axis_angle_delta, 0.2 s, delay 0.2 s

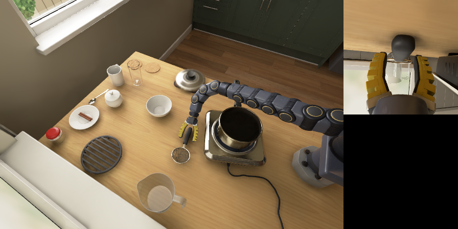R 531 142 29, -14 78 -61, -98 -17 0, 46. Camera 406 505 760, 28 -49 -82, -87 -49 -1

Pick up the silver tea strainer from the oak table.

position: 0.0 -0.1 -0.2; rotation: 0.98 0.19 0.01 1.8; gripper: 4.4
